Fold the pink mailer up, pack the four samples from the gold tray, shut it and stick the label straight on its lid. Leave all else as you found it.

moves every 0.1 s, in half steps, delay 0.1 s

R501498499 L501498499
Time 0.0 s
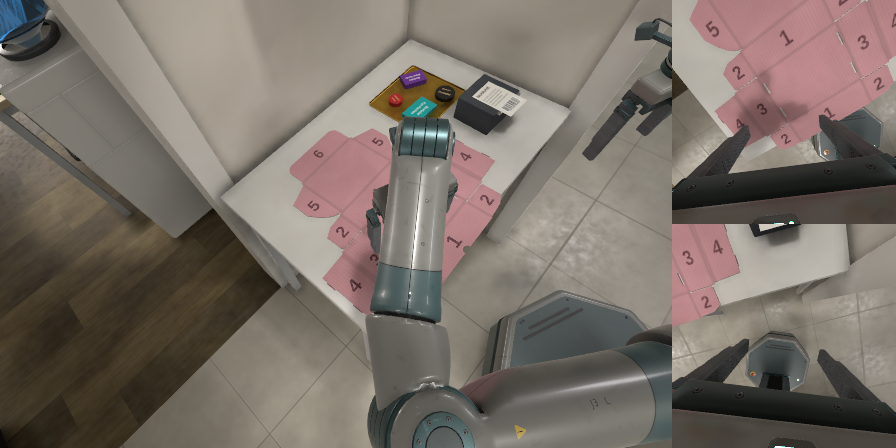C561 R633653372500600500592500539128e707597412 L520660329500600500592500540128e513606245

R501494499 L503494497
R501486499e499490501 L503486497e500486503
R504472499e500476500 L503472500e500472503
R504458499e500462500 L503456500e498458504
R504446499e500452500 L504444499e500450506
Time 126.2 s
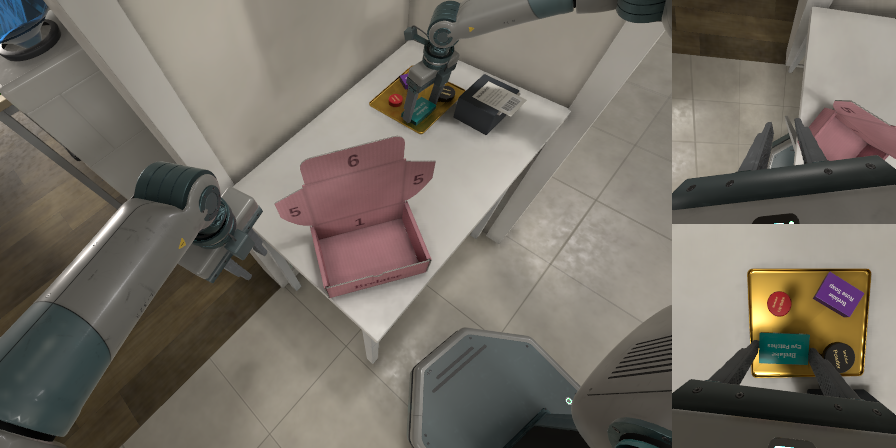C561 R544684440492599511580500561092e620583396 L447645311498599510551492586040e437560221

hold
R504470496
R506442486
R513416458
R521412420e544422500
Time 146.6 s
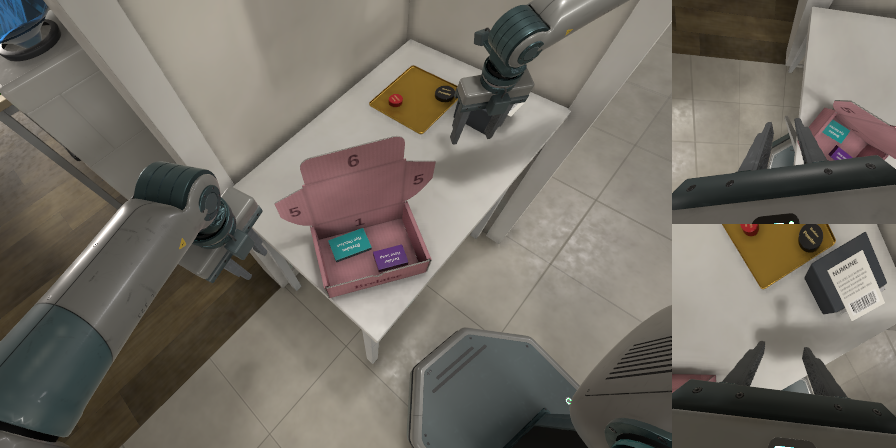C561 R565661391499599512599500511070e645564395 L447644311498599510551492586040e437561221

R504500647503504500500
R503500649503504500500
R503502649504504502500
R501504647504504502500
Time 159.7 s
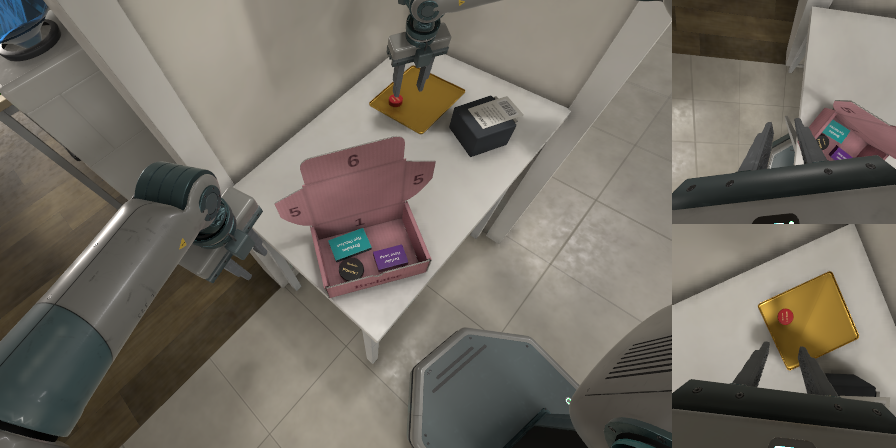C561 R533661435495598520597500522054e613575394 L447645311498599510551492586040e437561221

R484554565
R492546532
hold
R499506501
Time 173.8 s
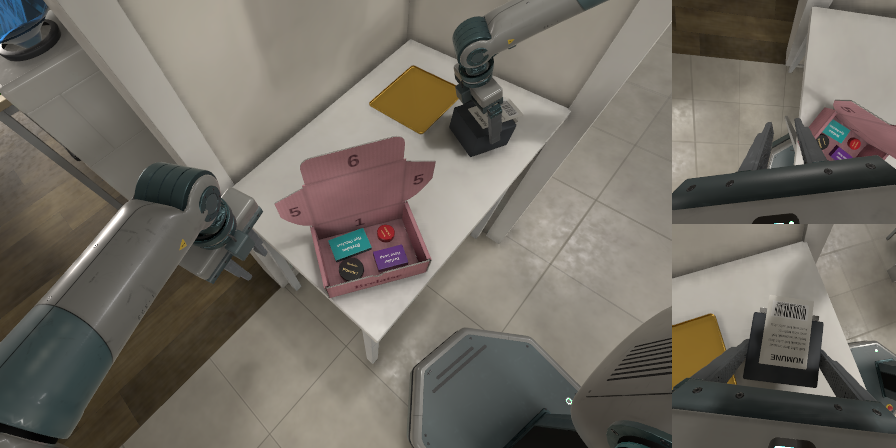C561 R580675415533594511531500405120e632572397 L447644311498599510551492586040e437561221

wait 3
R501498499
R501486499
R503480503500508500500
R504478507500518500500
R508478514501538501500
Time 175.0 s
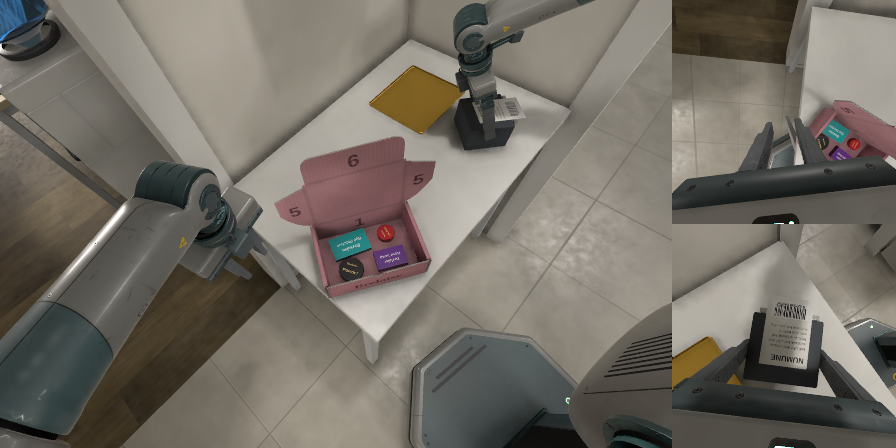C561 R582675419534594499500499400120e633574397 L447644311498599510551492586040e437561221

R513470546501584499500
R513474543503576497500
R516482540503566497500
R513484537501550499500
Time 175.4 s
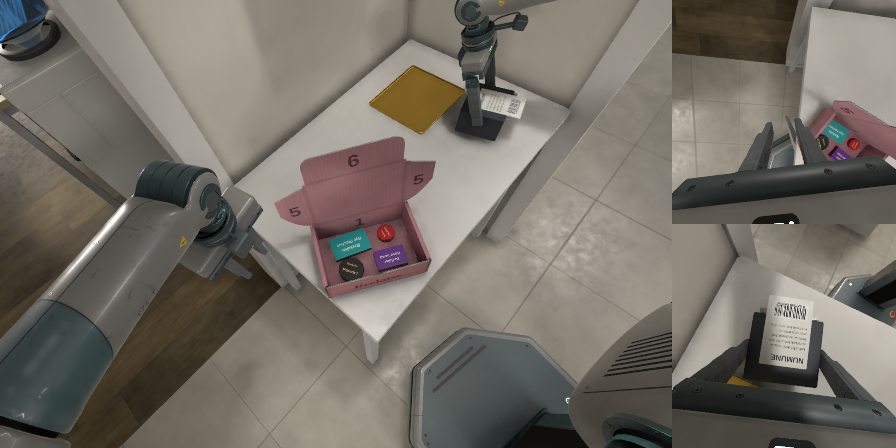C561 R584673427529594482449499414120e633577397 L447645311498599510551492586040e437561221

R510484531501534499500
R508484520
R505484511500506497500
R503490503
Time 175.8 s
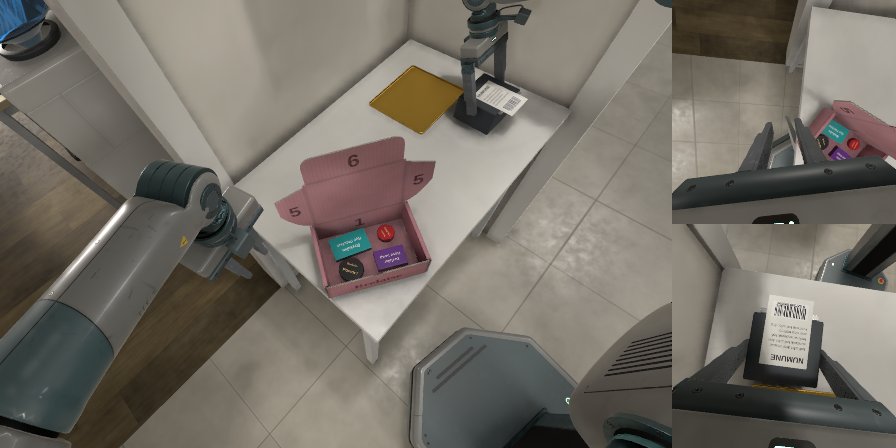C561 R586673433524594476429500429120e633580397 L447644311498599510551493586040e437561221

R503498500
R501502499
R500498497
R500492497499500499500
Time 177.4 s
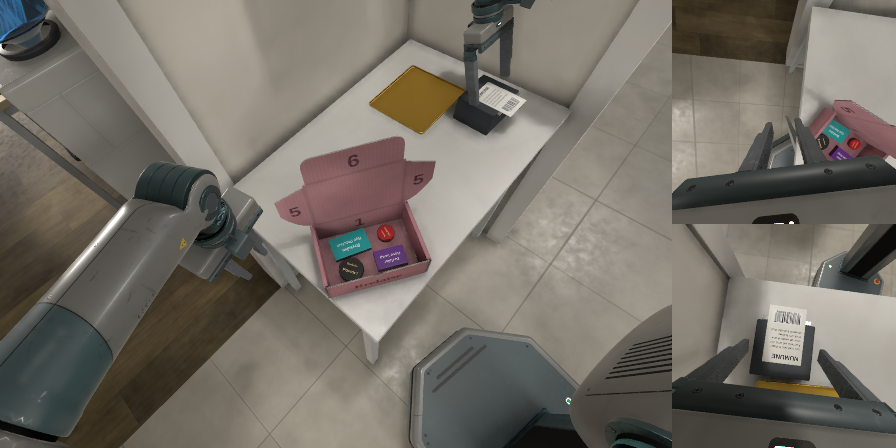C561 R587664434524594476428500430128e634576397 L447645311498599510551492586040e437561221

hold
hold
hold
R495486474503490503495
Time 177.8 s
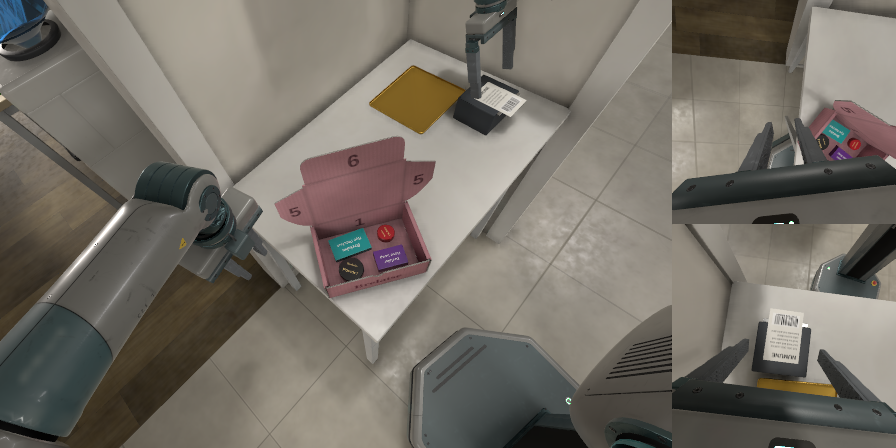C561 R587659434524594476428500430128e633573397 L447645311498599510551492586040e437561221

R486474447503478506485
R473460413505466509500
R465452390507458510489
R460450373507452510500
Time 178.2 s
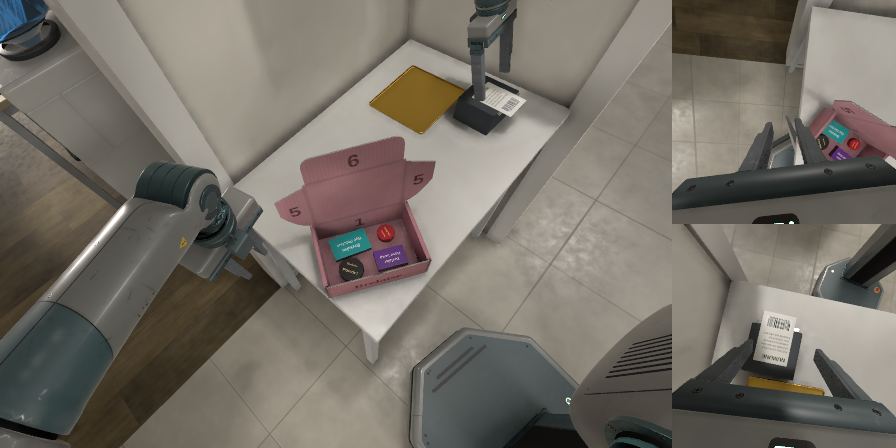C561 R584656426524595480437500423113e638568396 L447645311498599510551492586040e437561221

R460452364505450511487 L503496500500498500500
R460458359504450516500e514458489 L508490506499490499500
R462464355504452516486 L517482515497480497500
R462466352504452516500 L527472526494466497500
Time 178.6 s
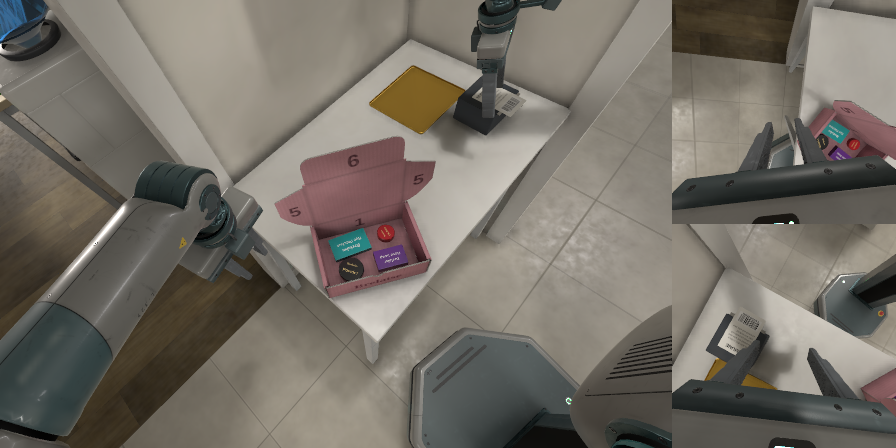C561 R576648403521597492463500407089e644559394 L448644311498600510549492587040e437561222

R461468350504452516487 L536466535492456497500
R461468350505452514500 L540462539490450495500
R458468353504454513489e442464488 L538462541490448495500
R445464360502458511500e421458483 L540462539492448497500
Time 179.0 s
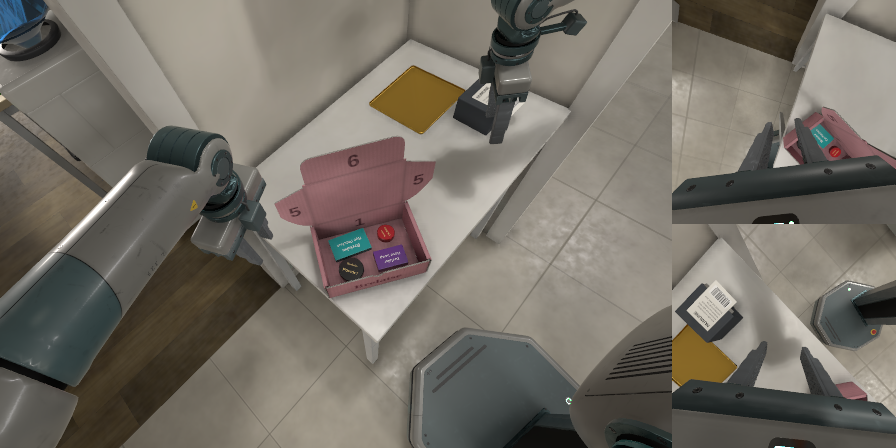C561 R569642377513599502493503400062e641553393 L453639317499600505527496596040e439556231

R426460372500462511493e407460480 L538462541492448497500
R401458395494472511500e395474478 L538462546490448498500
R381456426487482510496e395488478 L535466555490450498500
R367460466483490508500 L523478566492460500500
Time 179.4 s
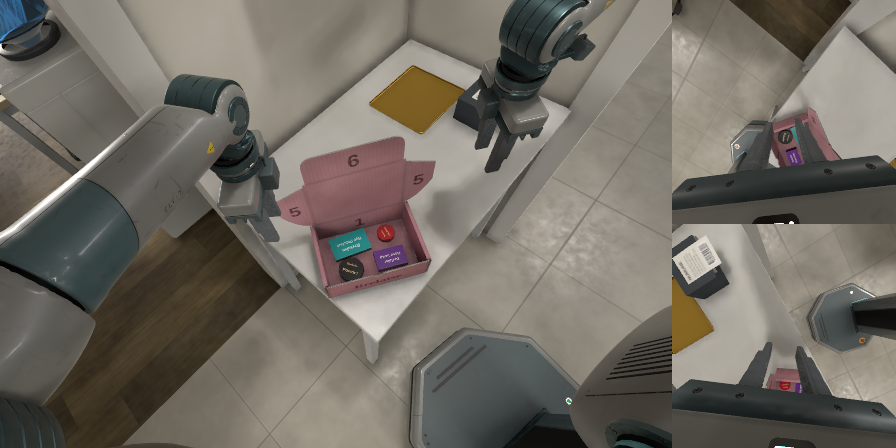C561 R557635354505600505516504401044e626545389 L460632325500600499494501600040e442550243

R368468500481496507500 L512492574494472500500
R401486535487498504500 L501502568499484501500
R443502556 L496506554e520506556
R479508547 L498502530
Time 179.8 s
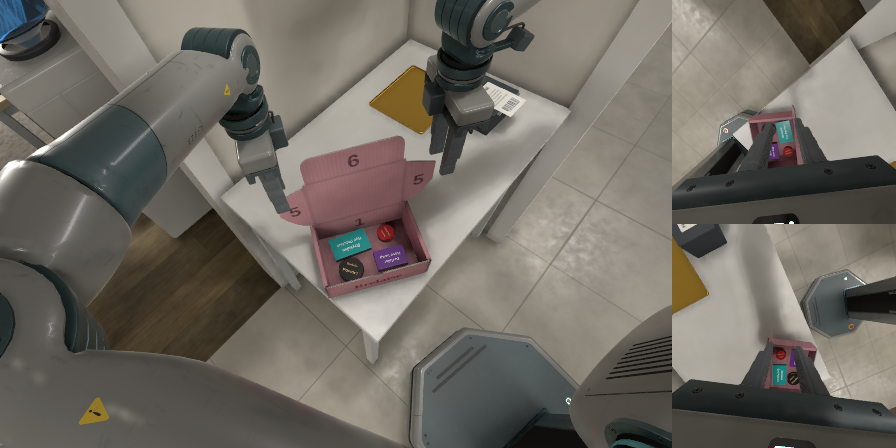C561 R534630352502600496521495402040e611547386 L462630337501600494474506596040e448548258

L501498513
hold
hold
hold
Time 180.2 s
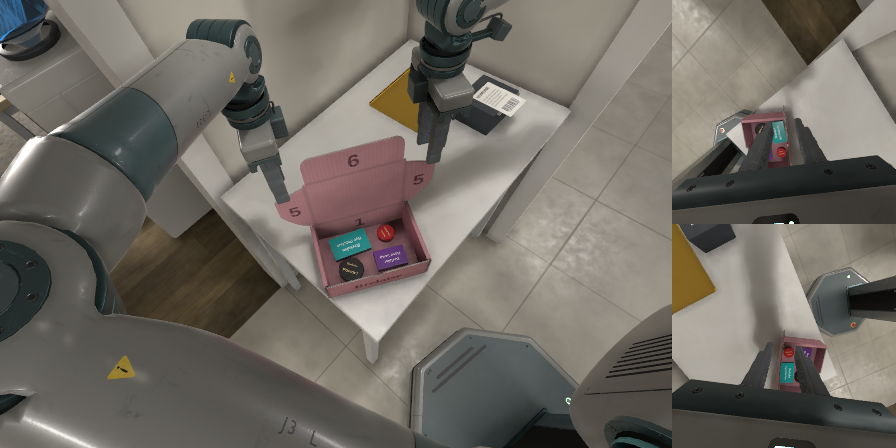C561 R532631358502600495521495402040e610549387 L462631341501600495473505596040e449547261

hold
hold
R503498500
R503496500
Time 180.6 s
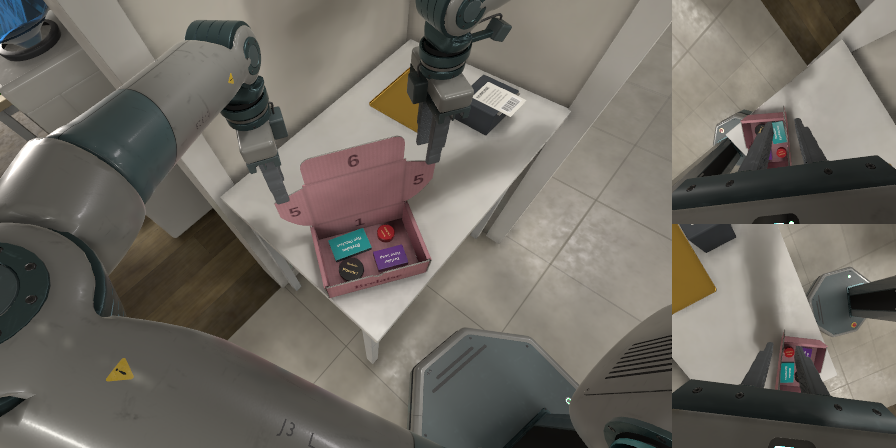C561 R531631358501600495521495402040e610550387 L461631341501600495473505596040e449548261

hold
hold
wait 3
R503498500 B499501499
R503498503 L503498500 B499502499
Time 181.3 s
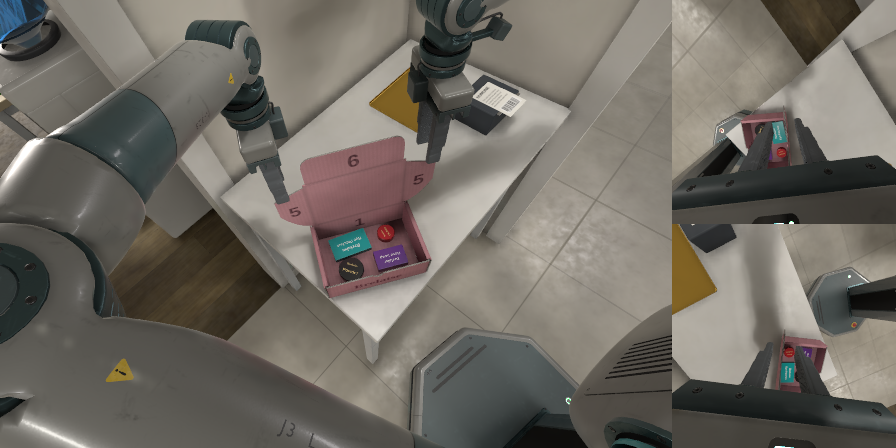C561 R531631358501600495521495402040e610549387 L461631341501600495473505596040e449548261

R503498503 L504498502 B499503499
R501498504 L503498503 B498503499
R503500506500498500500 L504498504500498500500 B497504498
R504498507 L504498504 B497505497
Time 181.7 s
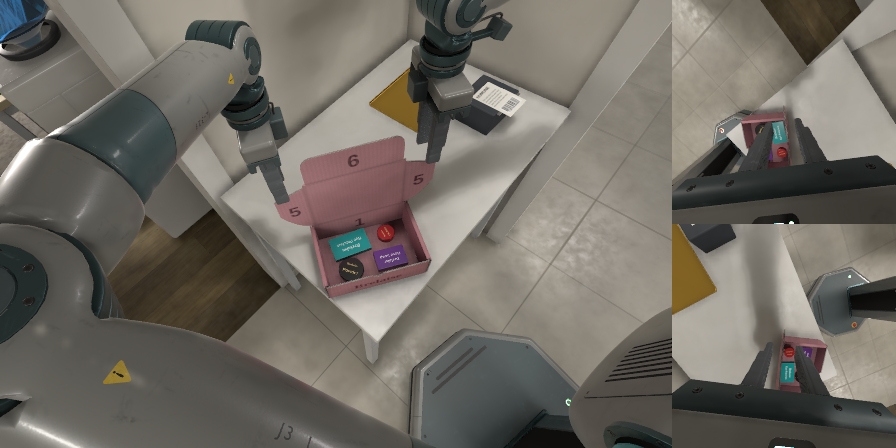C561 R531631358501600495521495402040e611550386 L461631341501600495473505596040e449548261

R504498507 L504496504 B497506497
R501498510500498500500 L503498506 B497506497
R502500511 L504498507500498500500 B496506497
R502498514 L505500509 B496507496
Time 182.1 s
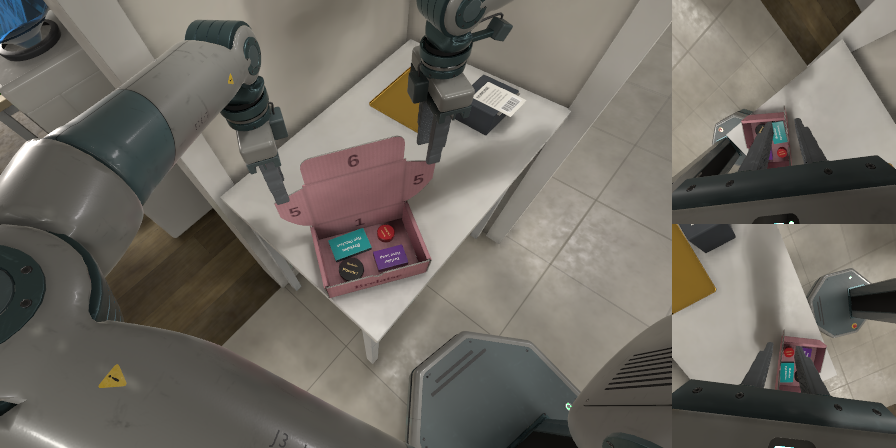C561 R531631358501600495521495402040e611550384 L461631341501600495473505596040e448548261

R504498516500498500500 L505498509500498500500 B496508496
R504498516 L505498509500498500500 B495509495
R502498514 L504498510 B494509495
R504498516501498501500 L504498510500498500500 B494510495
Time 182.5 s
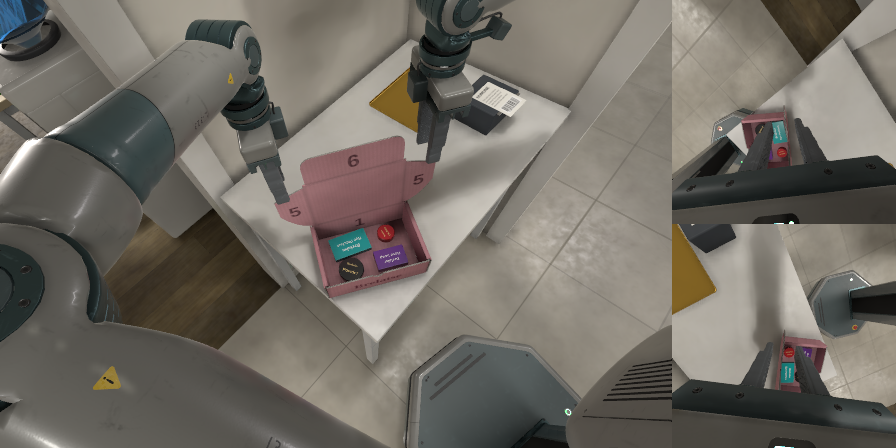C561 R531631358502600495521494402040e612551381 L461631341501600495473505596040e448548261

R502496517501496501500 L505496511500496500500 B494511495
R502498520 L504498513 B494511494
R502498520500496500500 L504498513 B494511494
R504500521 L505498514501498501500 B494512494
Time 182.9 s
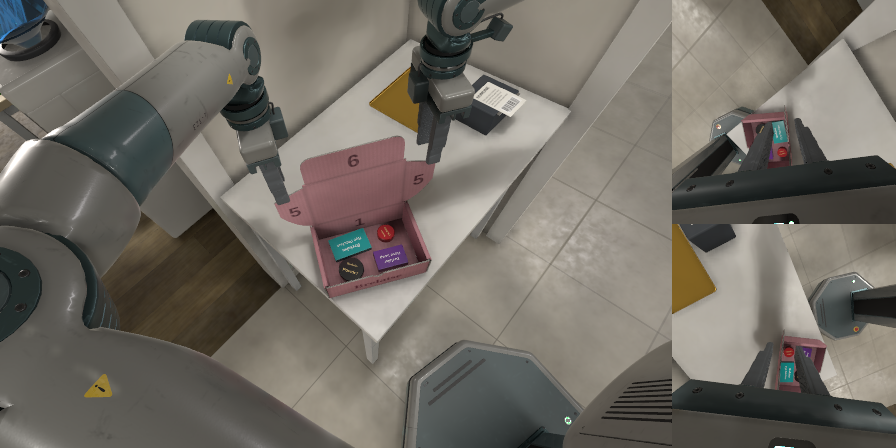C561 R531631358501600495521495402040e614552376 L462631341501600494473506596040e447548261

R505500523 L505498514501496501500 B493513494
R504498521500498500500 L505498514 B493513493
R504498521500496500500 L505498514500496500500 B492513493
R504498524 L507498516 B492513493
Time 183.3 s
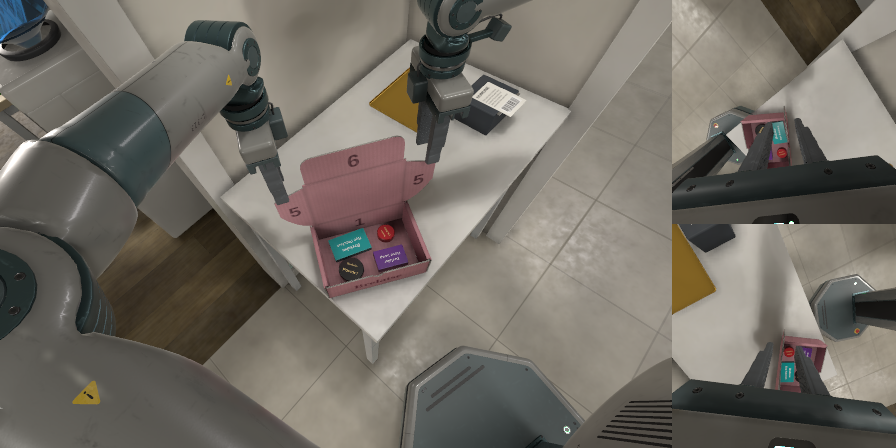C561 R531631358501600495520495402040e614553371 L461631341501600495473505596040e446549261

R505498526500496500500 L507498516500496500500 B492514493
R505498526 L507498516 B492514492
R504498524500496500500 L505498517500496500500 B492514492
R502498526501496501500 L505498517500496500500 B492514493
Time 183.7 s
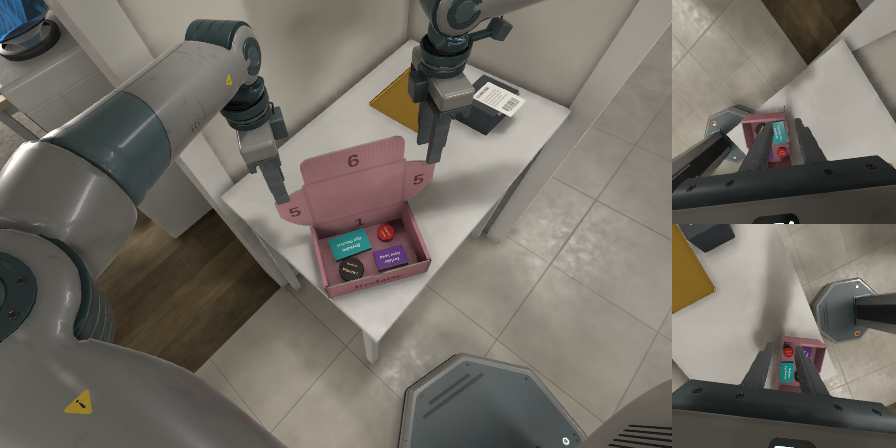C561 R532631358501600494521494402040e615554365 L462631341501600495473505596040e445549261

R503498527501496501500e497502500 L505498517500496500500 B492515493
R503498527501496501500 L507498516500496500500 B492515492
R503496527500496500500 L507498516 B492515492
R503498527500496500500 L507498519501496501500 B491515492
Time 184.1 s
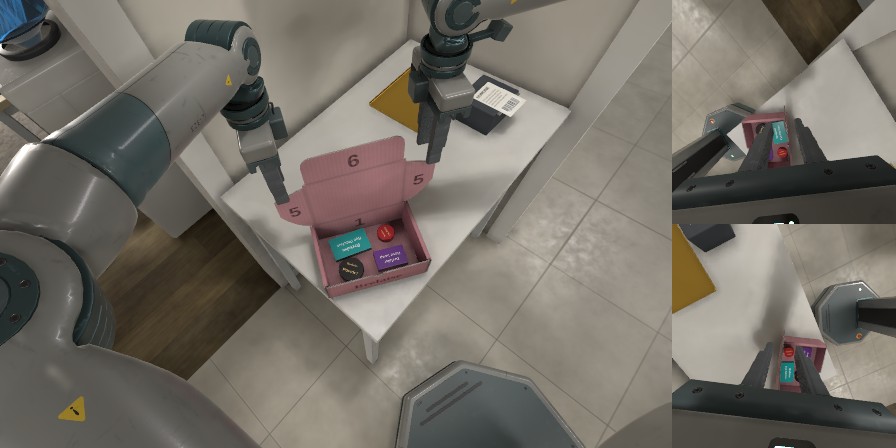C561 R531631358501600495521495402040e616554358 L461631341501600494473506596040e445550262

R503498527500496500500 L507498519501496501500 B491515492
R503498527 L507498519500496500500 B491515492
R503498527501496499500 L505498517501496499500 B492515492
R503500527501496499500 L505498517501496499500 B492515492
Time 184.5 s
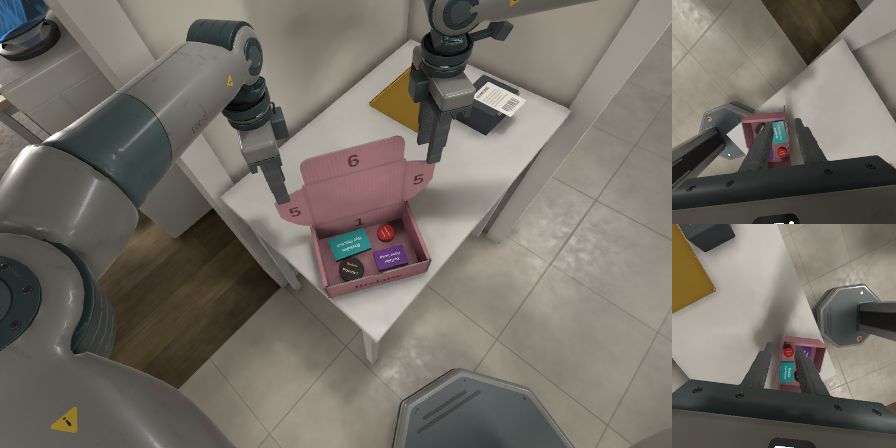C561 R532631358501600494521494402040e615555351 L462631341501600494473506596040e444551262

R502500526 L505498517 B492515492
R504498524500496500500 L505498517500496500500 B492515492
R505496526 L507498516 B492515493
R505498526501496501500 L507496516501496501500 B492515493
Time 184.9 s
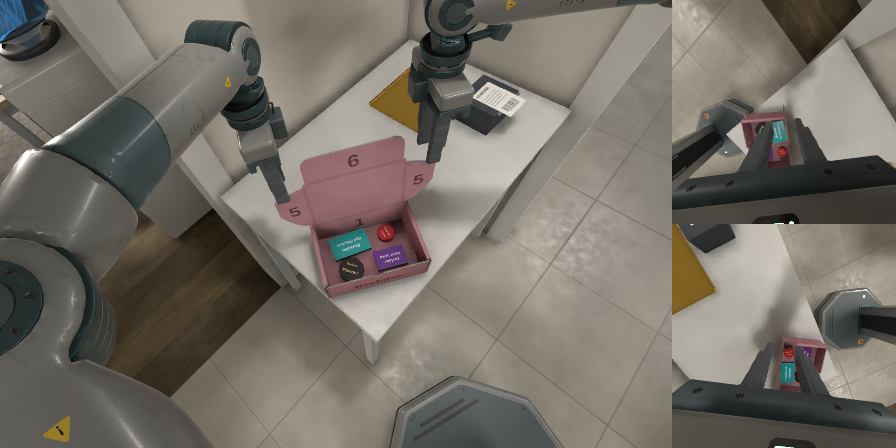C561 R532631358502600495521494402040e614556344 L462631341502600495474506596040e444552261

R502498526501496501500 L507498516501496501500 B492514493
R502498523 L505498517 B492514493
R504498524500496500500 L505498514500496500500 B492513493
R504498524 L504498516 B492513493
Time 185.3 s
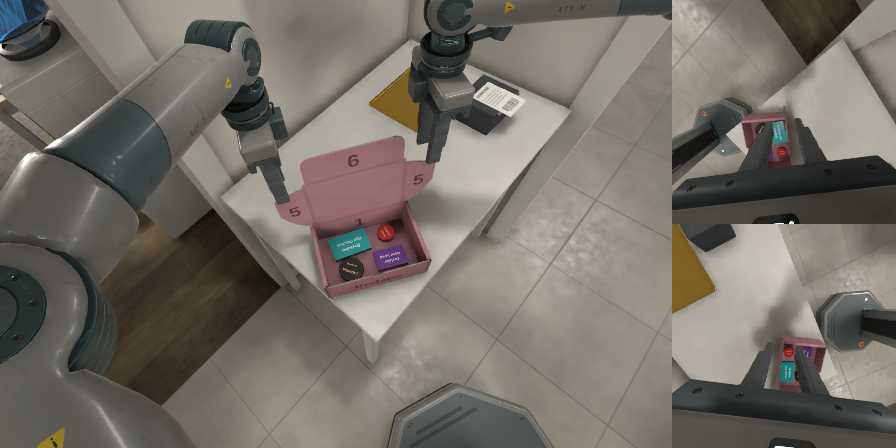C561 R531631358501600495521495402040e613557338 L462631341501600495473505596040e444553261

R502498523500496500500 L505498514500496500500 B493513493
R504498521 L505498514 B493513493
R502498520 L504498513500496500500 B493512494
R502498520501498499500 L502498511 B494511494
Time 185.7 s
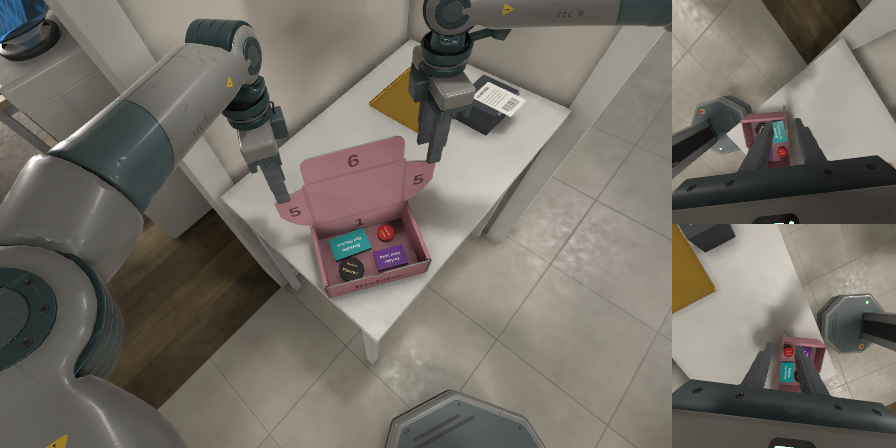C561 R532631358501600494521494402040e611559332 L462631341501600495473506596040e444554261

R502498520501496499500 L505498511 B494511494
R504500519 L505498511501498501500 B494511494
R502500517501498501500 L504500510 B494510495
R502498514501498501500 L503498509500496500500 B495509496
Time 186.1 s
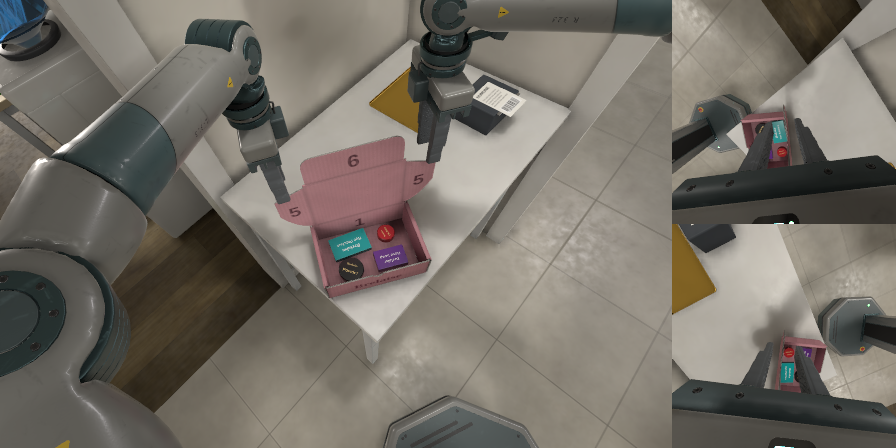C561 R532631358502600494521494402040e609559327 L462631341501600495474506596040e445555261

R502498514 L503498509 B495508496
R502498514500498500500 L505498509500498500500 B495508495
R502498511 L504498507 B496508496
R502496511500498500500 L503498506501498501500 B497507497
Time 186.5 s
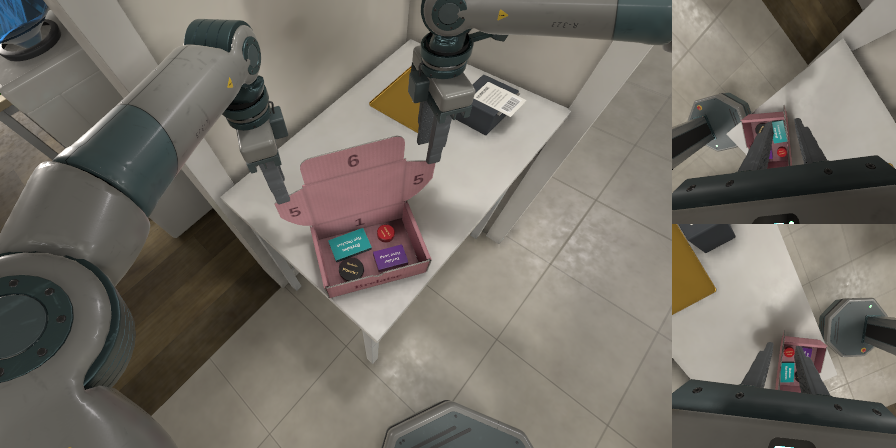C561 R532631358501600495521495402040e608560323 L462631341501600494473506596040e445556261

R500496508 L500498506 B497506497
R500498508500498500500 L501500504500498500500 B497505497
R501498507 L503498503 B497505497
R503498506 L504496502 B497504498
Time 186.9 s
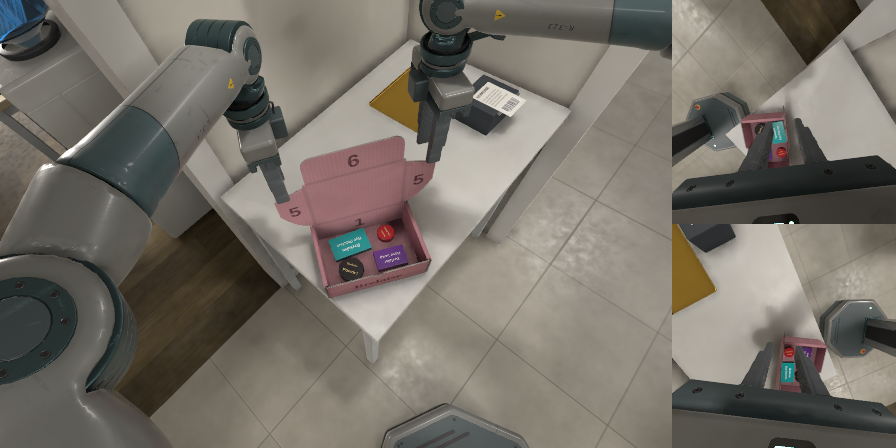C561 R531631358501600494521494402040e606561320 L461631341501600495473505596040e445556261

R501498504 B498503498
R501498501500498500500 L503498500 B499503499
R501498501
L500500500500498500500 B499501499
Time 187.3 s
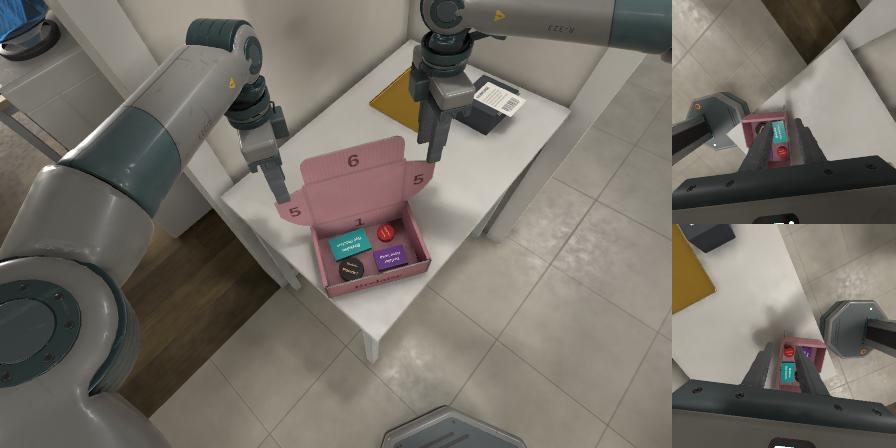C561 R532631358501600494521494402040e605561319 L462631341501600495473505596040e446557261

R501498499
hold
hold
hold
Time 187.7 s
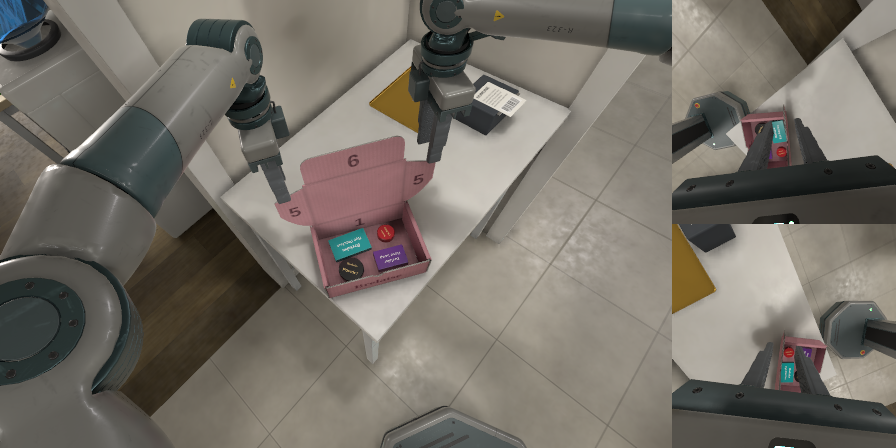C561 R532631358501600494521494402040e605561318 L462631341501600494473506596040e446557261

R500504497 L500504497
R500528494 L500530494500498500500
R499558493501498499496 L499560490500496500496
R499578493 L499578490
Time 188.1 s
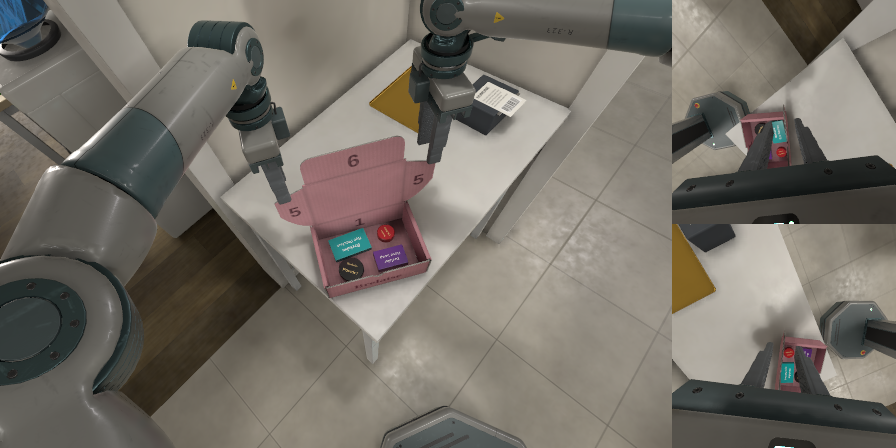C561 R532632358501600494521494402040e605562318 L462632341501600495472506596040e446557261

R499578493500498500482 L500578492500496500482
R500554494 L502554496
R502526493501504501482 L502528493503496500482
R503504486506518500500 L505504487504484502500
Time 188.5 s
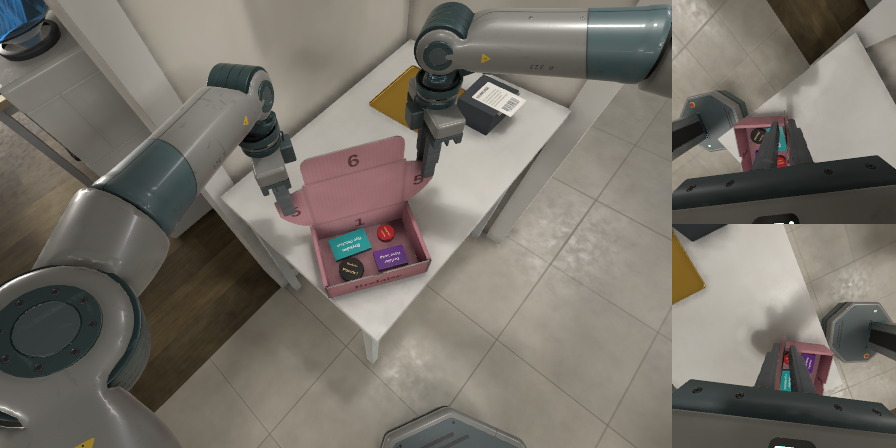C561 R532646357502600494522494403018e605569320 L462646340501600494470506595018e443564261

R504496477508538500500e511484498 L508496479507464502500
R502496468510562502500e521468494 L514498471510440502500
R500498459514582503500 L518498464514420503500e473456468
R496500452514594506500 L525500460516410502500e483444470
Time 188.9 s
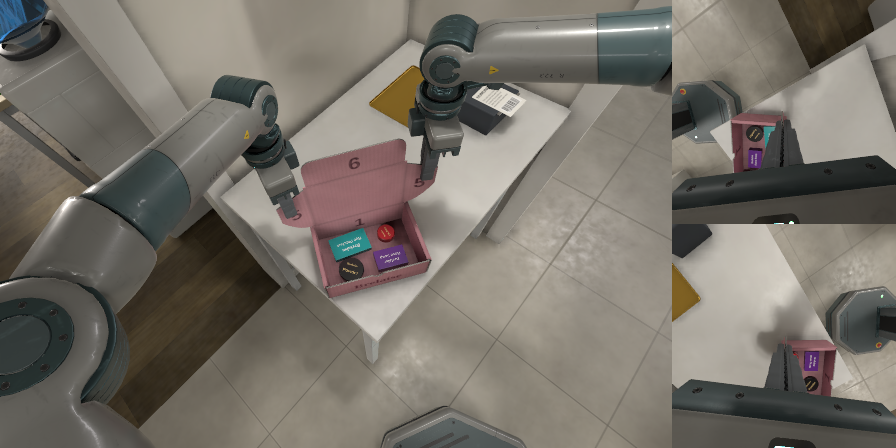C561 R532646354500600498502498400002e609566319 L463647338500600499452501588002e439561258

R492502450514598509500 L529502461516406499500e494442473
R486504453512600510500 L534504466516404496500e503448480
R480504458512600513500 L536504471517404492500e509452486
R477506461512600516500 L538506476519404491500e516456491
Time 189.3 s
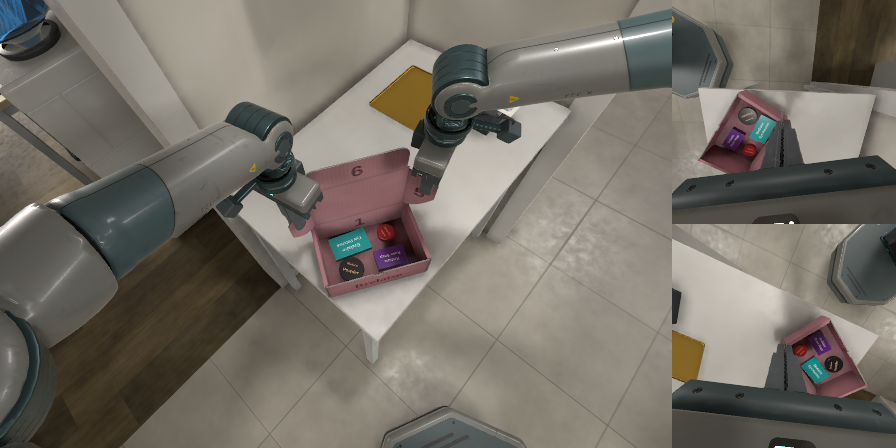C561 R531647346498600509445506416002e612559318 L467648331498600509412494548002e437550252

R474506464512596519500 L539506480519408488500e506480495
R474506469512592519500 L537508484519410488500e486516497
R478512471518572519500 L529512484523430489500e466532490
R488520470525544518500 L519522477530458497500e458534485
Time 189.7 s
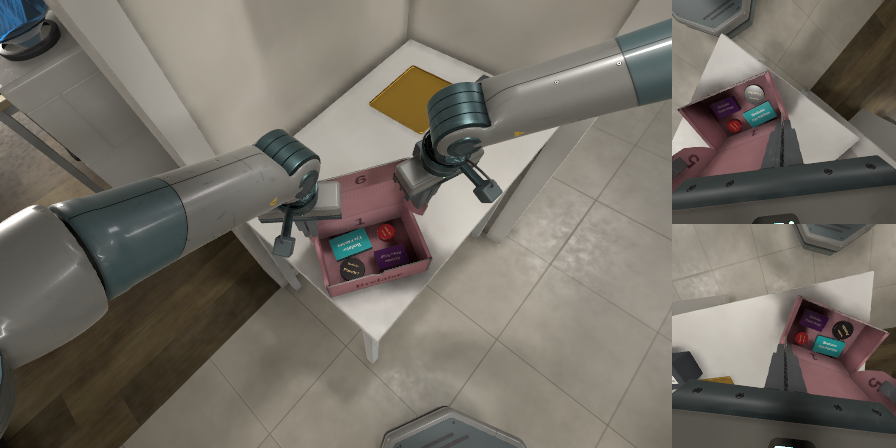C561 R527649340496598519407503463002e610555317 L474649328495598519400497491002e437544250

R501530466532520514500 L512530469535482502500e458532482
R507536463536506510500 L511538462535494505500e455548484
R510544466538502508500 L508546465537498507500e452572490
R508550471537500507500 L507554469537500507500e451598494
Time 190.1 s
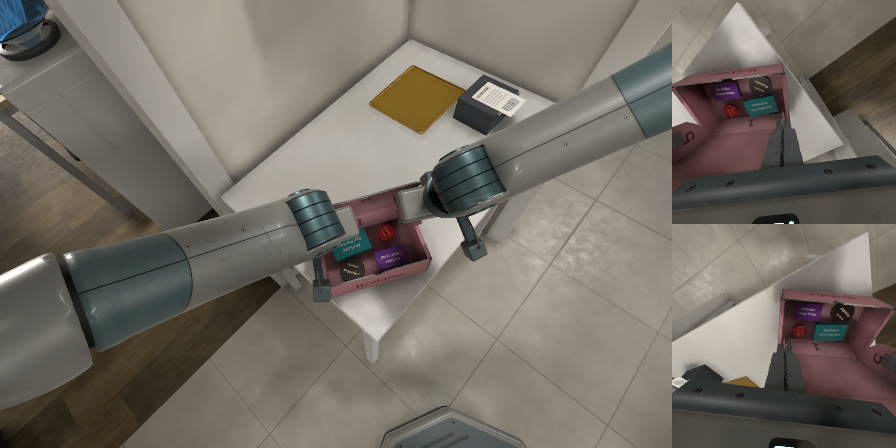C561 R525652336491593536402498481002e607553316 L477652324490593537404501473002e430549246

R506552475534500507500 L506556475531500507500e463602502
R506554480530502505500 L505556479525500504500e477596505
R503544486518502502500 L503548486516502502500
R503530492506500500500
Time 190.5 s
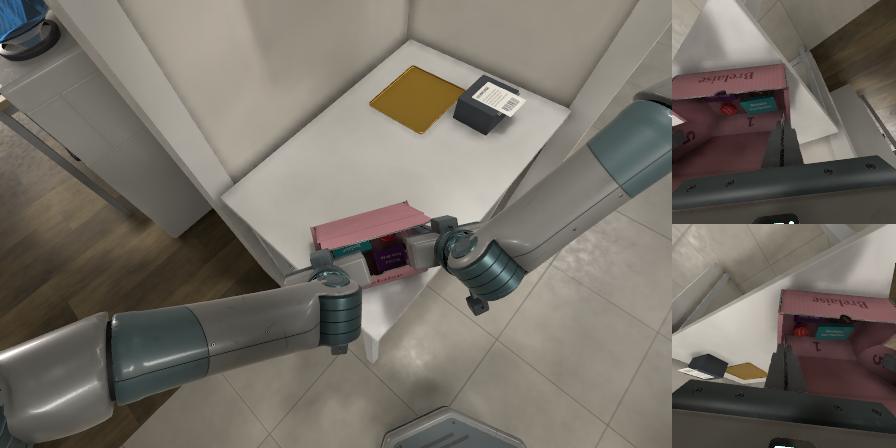C561 R527660331485577562402496481002e601560318 L478660319484576563404503472002e423566246

L500520497493502498500
hold
L500512500
L500510500493500498520
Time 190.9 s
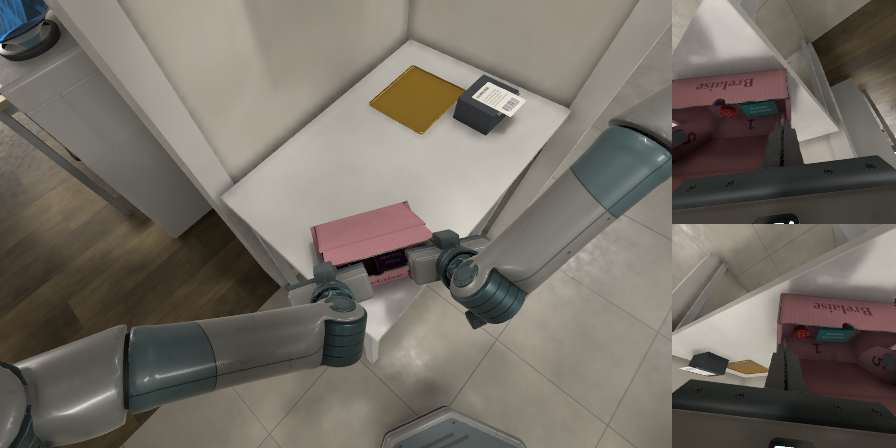C561 R527663330483573566402496480002e598564318 L478663318484573566404504473002e422570246

hold
hold
hold
hold
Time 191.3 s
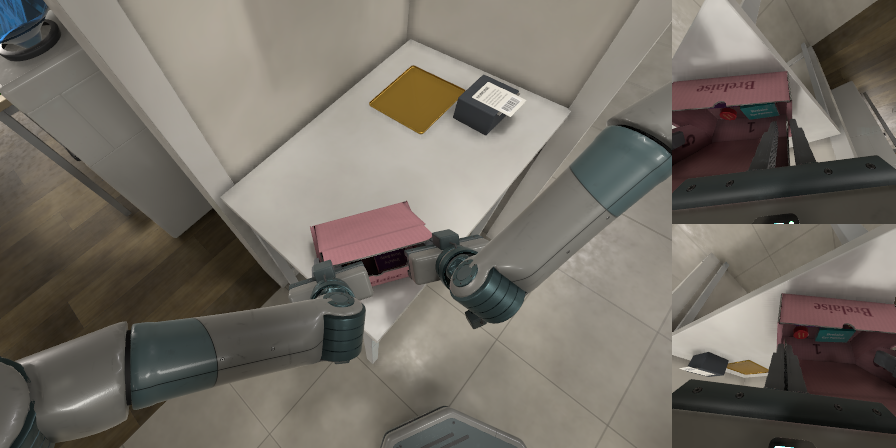C561 R527663330484574566402496480002e598564318 L479664318485575564404504473022e422570246

L502486487
L505470473
L505450459e491462481
L500440448e489452474
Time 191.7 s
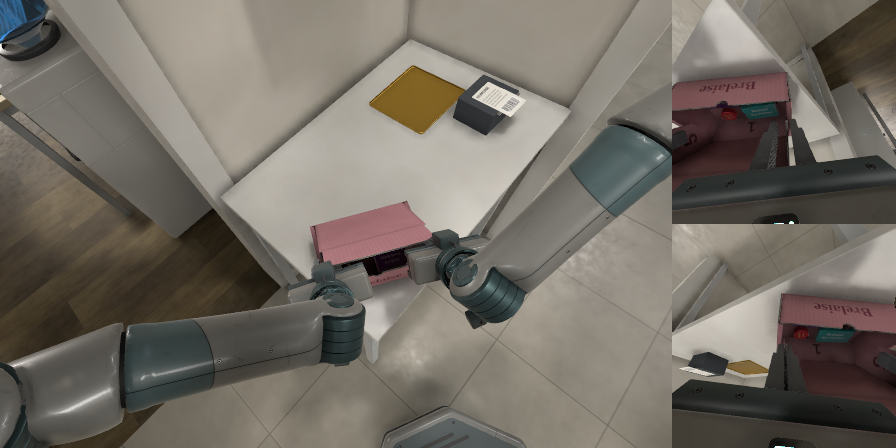C561 R527663330484574566402496480002e598564318 L479662316485575564404504473022e421569245

L475446444492502500500
L441458446483502499500
L438452457470502498500e463424422
L463432469462502495500e495402442
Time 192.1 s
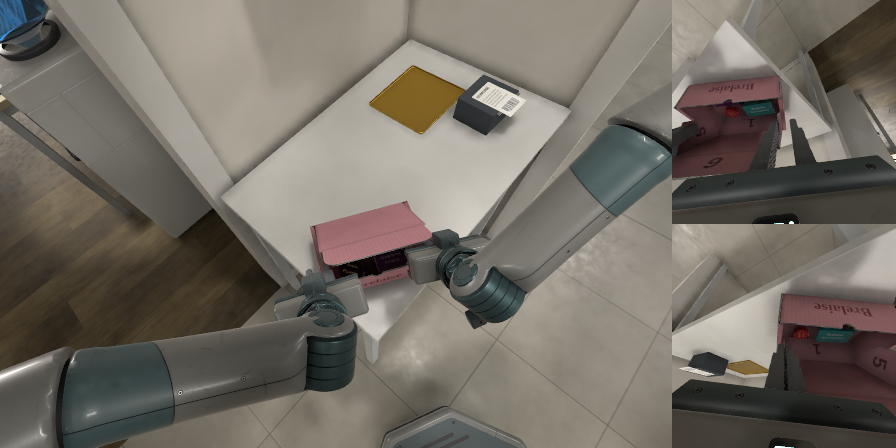C561 R527663330484574566402496480002e598564318 L477654308485577562404503474022e416560236

L493410481456502492500e511410462
L510398485452502490491e516432479
L530408494451504489500
L555424506451504489482
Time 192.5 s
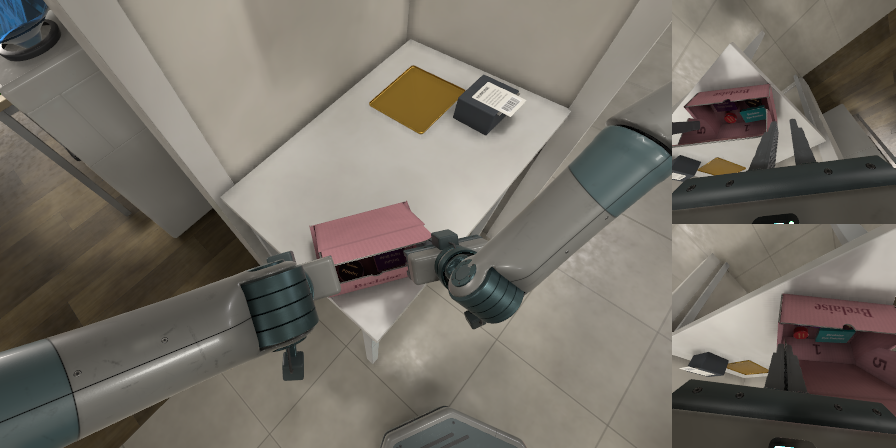C561 R526663329484574566402496480002e598564318 L470639303490591540403500474018e415545227

L586456524454504489500
L608486541458502490500
L602518541466500490500
L580538532475500494500
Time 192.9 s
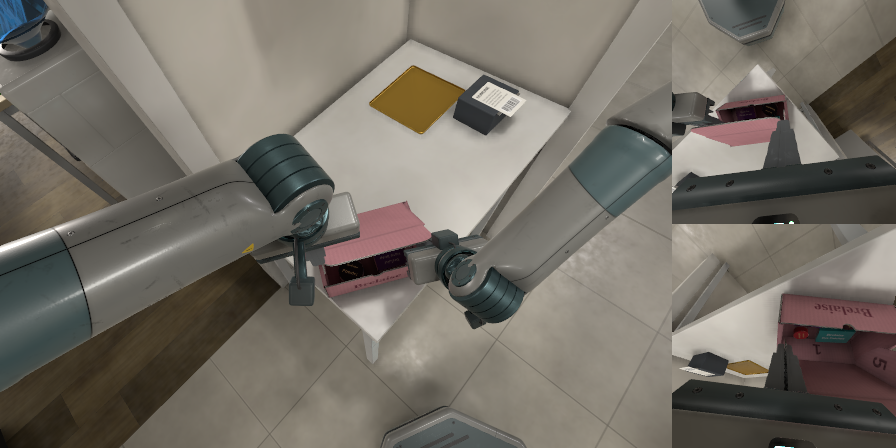C561 R526663329484574565402496480002e598564318 L482629306497599512403500477000e427540239

L546546514485500495500
L523542501e522526529
R503506500 L507530493
hold
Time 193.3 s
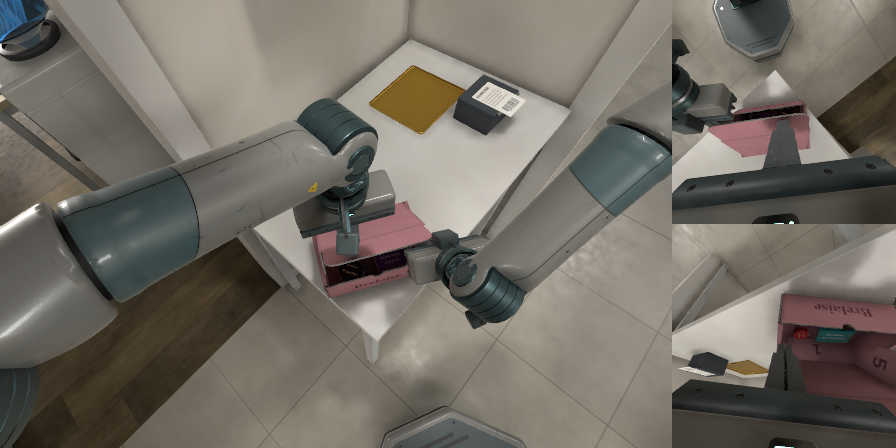C561 R527663330484574565402496480002e598564318 L493636311500600500403500477000e437546251

R503506500494502497500
hold
hold
R503506500494502497520
hold
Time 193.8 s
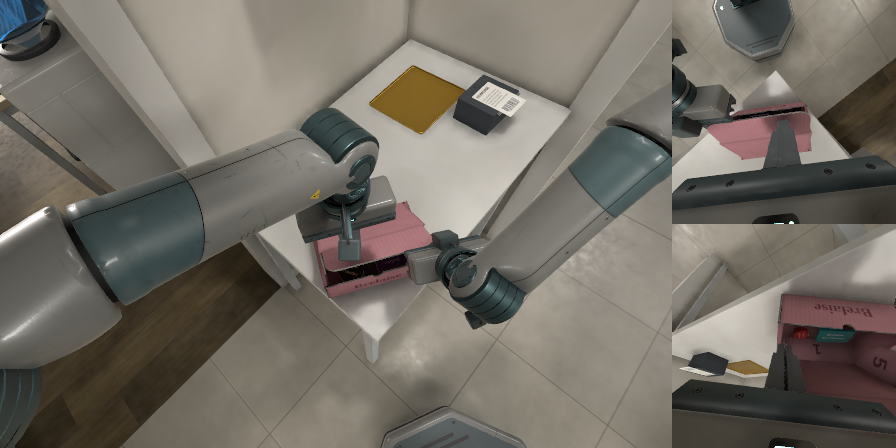C561 R527663329484574566402496480002e598564318 L493638310500600500403500477000e437547251

hold
R503498500
hold
R505484487
